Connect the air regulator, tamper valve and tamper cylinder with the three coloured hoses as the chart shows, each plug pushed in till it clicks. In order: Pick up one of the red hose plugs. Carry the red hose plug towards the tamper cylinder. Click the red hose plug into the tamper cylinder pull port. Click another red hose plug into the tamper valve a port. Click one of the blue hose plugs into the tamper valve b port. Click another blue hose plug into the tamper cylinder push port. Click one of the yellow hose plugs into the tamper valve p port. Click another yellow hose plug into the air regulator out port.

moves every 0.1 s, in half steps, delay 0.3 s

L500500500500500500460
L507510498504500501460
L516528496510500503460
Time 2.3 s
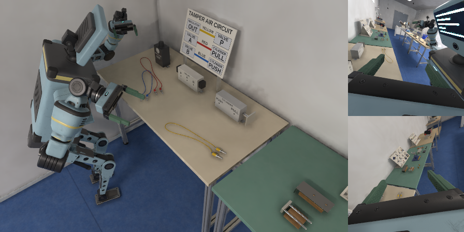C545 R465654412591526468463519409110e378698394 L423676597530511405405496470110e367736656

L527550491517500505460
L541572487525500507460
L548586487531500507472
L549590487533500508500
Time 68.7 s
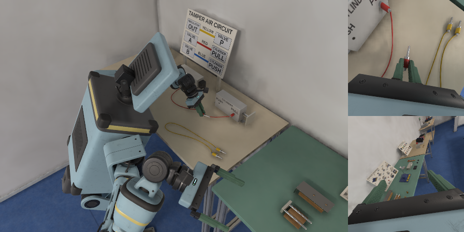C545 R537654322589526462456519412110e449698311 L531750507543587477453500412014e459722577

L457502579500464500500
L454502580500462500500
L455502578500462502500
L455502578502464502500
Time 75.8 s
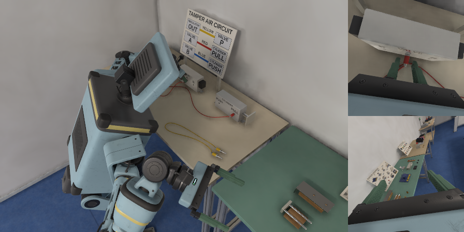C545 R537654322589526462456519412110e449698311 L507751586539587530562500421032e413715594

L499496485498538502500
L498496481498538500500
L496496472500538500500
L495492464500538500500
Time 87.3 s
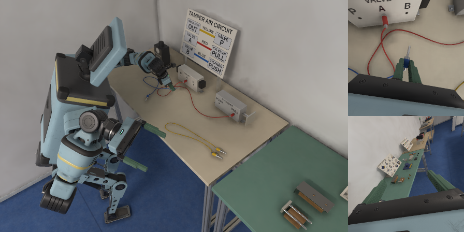C545 R485654365589526462457519412110e397698353 L491750562541590513531500405014e416720610

L532502503502470500500
L550506507500476498500
L558518517
L556524526500496500500
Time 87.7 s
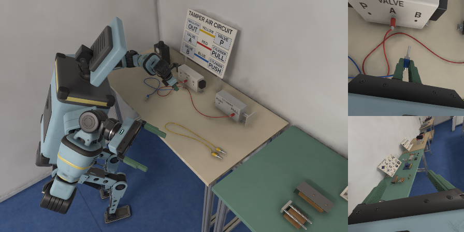C545 R485654365589526462457519412110e397698353 L496751562535590524555500416014e422720603

L543518528
L530508523
L516502512500502498500
hold
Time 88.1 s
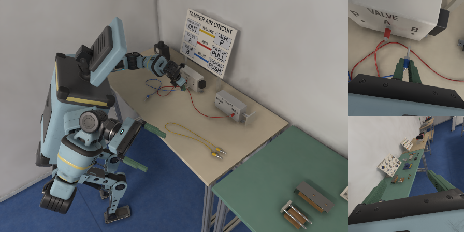C545 R485654365589526462457519412110e397698353 L507754567533591527562501422014e427719597

hold
hold
hold
L502502500
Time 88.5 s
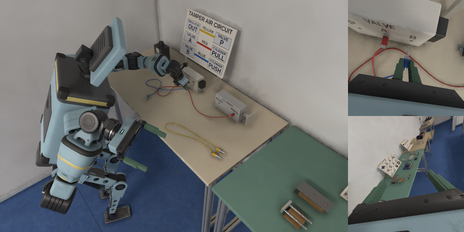C545 R485654365589526462457519412110e397698353 L510755569534590527562500421014e427719596

L507502504
L509502504500498500500
L509502506
L509502506
L510500508
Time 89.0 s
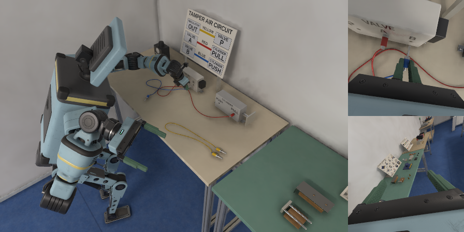C545 R485654365589526462457519412110e397698353 L511755570534590527562500422014e428719595

L510500508500500498500
L509500506
L509500506
L510500508
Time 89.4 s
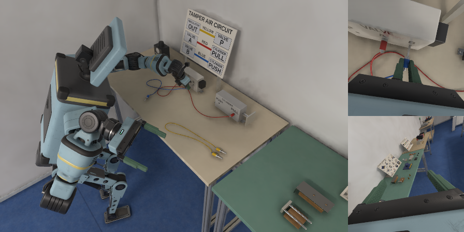C545 R485654365589526462457519412110e397698353 L513756571534590527562500422014e428718594

L510500508
L509500508502500498500
L510502508
L514502511
